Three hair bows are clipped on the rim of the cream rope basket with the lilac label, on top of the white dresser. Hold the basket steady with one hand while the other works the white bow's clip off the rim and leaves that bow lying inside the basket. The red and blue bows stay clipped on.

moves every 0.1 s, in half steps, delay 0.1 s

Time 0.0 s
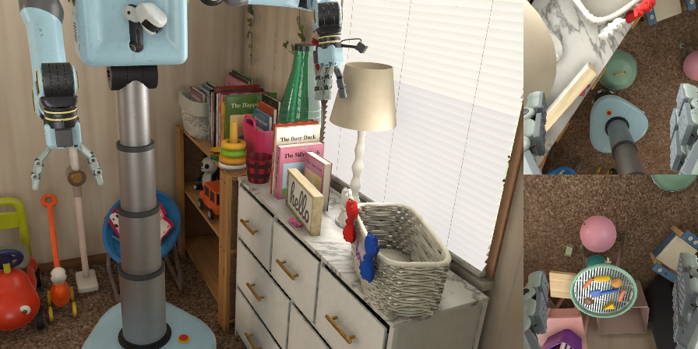C521 R398611509499600500592501540104e369580578 L554578608513597477445488418104e541513699

hold
L496498500
L486492498498494504500e502516501
L468484493499488508500e495540502
L446472488497482512500e493564495
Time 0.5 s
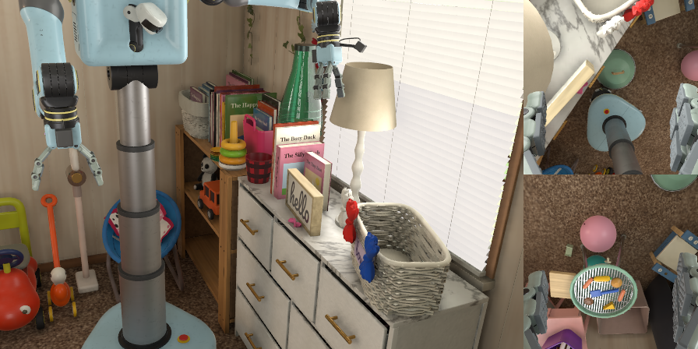C521 R398611509499600500592501540104e369580578 L552577607512597477447487416104e540514700

L429460482495478515500
L420446479494476515500
L417442480494476513500
L425438481494478508500
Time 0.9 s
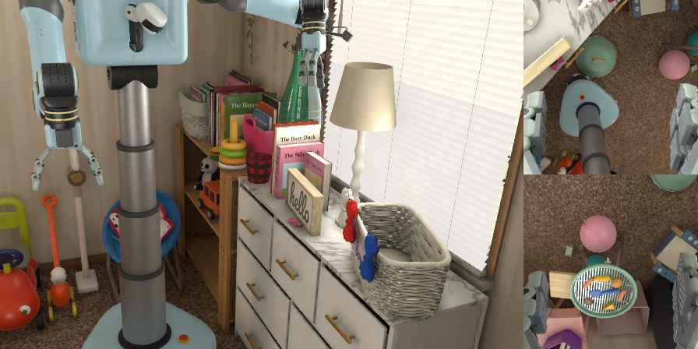C521 R398611509499600500592501540104e369580578 L535566603505596474465478409104e539533694

L437442484495482507500
L452452490496486505500
L467468495497490503500
R499498502 L484484497
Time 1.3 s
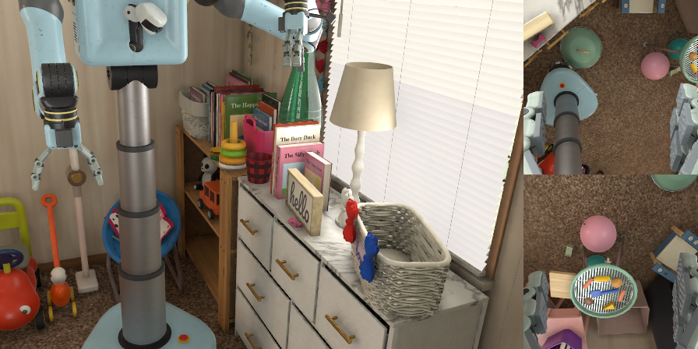C521 R398611509499600500592501540104e369580578 L525556600505596471476473407104e537545682

hold
L500498500500500500500
hold
L499500502
L499500502
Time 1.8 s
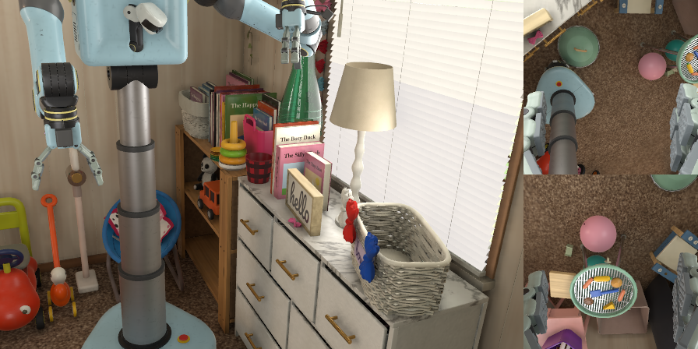C521 R398611509499600500592501540104e369580578 L524555600505596471477473407104e536546681

hold
R500508500e500510500 L500508500e500510500
R500522500e500524500 L500522500e500524500
R499538502e500538500 L500536500e500536500
